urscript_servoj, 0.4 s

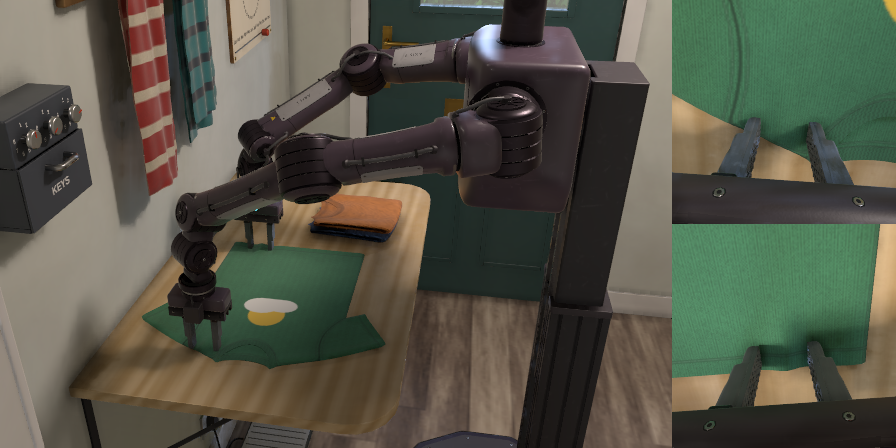R joints 82 14 -124 48 -58 16 40, 604 -194 15, 0 -1 -100, 100 0 0, 40. L joints 83 15 -126 49 -55 18 42, 604 201 14, 0 0 -100, -100 0 0, 40. Torso joints 808. Base. Camera 146 1223 861, 16 -87 -47, -98 -18 0
servoj([1.4359, 0.2510, -2.1556, 0.8302, -1.0083, 0.2864, 0.7047]) # right
rq_move(162) # right
servoj([1.4565, 0.2660, -2.2042, 0.8578, -0.9658, 0.3188, 0.7342]) # left
rq_move(162) # left
set_torso([0.808])
set_base([0.000, 0.000, 0.0000])

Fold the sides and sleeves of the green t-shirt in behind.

servoj([1.4317, 0.2475, -2.1576, 0.8227, -1.0065, 0.2889, 0.7030]) # right
rq_move(171) # right
servoj([1.4535, 0.2622, -2.2052, 0.8493, -0.9664, 0.3242, 0.7315]) # left
rq_move(171) # left
